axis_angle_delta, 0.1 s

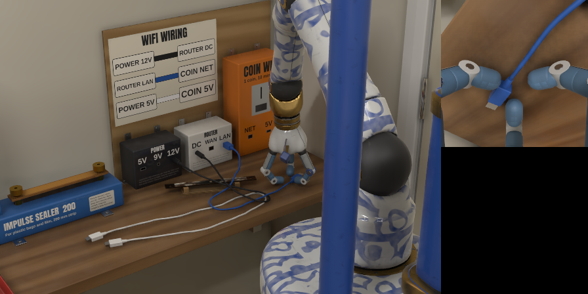R 505 -90 7, 5 -9 -99, 89 46 0, 29, tips 0 -23 132, 20 11 132, -20 11 133. Base. Camera -832 681 790, 83 -37 -41, -41 -91 -2

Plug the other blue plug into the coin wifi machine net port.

position: 0.0 0.0 -0.5; rotation: -0.72 -0.69 0.00 0.5; gripper: 2.9; thumb: 0.0 0.0 0.0; index: 0.0 0.0 0.0; middle: 0.0 0.0 0.0
base: 0.0 0.0 0.0
